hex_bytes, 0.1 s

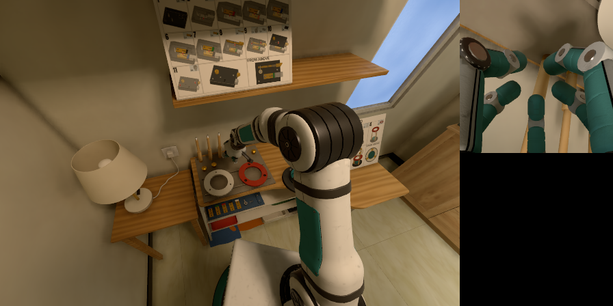R 14 684 592, -12 90 41, -98 -17 8, 35, tips 0 -28 145, 23 -7 143, 14 19 143, -14 20 143, -23 -7 143. Camera 817, 0 75 66, 100 0 0

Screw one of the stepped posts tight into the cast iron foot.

7E08BA805809829798AC2800800800800800800800800800800800800800800800
